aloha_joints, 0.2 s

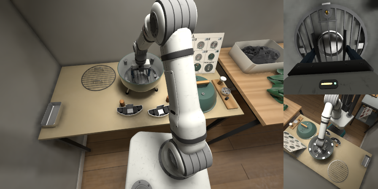R joints -21 38 102 0 41 11, 567 197 856, 0 0 -100, 18 -98 0, 100. Torso joints 472. Camera -7 154 1490, 54 3 -84, 6 -100 0
[-0.370, 0.658, 1.773, -0.001, 0.713, 0.188, 0.91, 0.472]

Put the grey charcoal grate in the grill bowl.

[-0.371, 0.658, 1.774, -0.003, 0.712, 0.192, 0.94, 0.472]
